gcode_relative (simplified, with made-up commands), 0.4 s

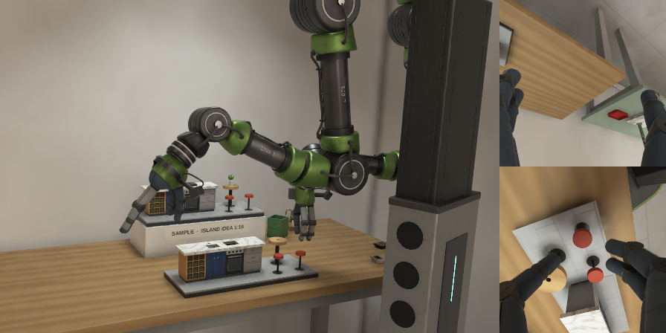R 287 -25 131, -1 2 -100, -84 55 1, 50, tips 0 -34 146, 12 33 146, -12 33 147. L 262 541 273, 40 7 -91, -17 98 0, 126, tips 0 75 145, 12 -74 147, -12 -74 147. Base. Camera -629 1223 580, 66 -73 -17, -73 -68 4

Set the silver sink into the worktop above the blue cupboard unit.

T1 G91 G1 X-29.8 Y-82.4 Z-13.1 A-0.3 B-0.3 C-25.9 S49.6
T2 G91 G1 X-0.2 Y-0.4 Z0.2
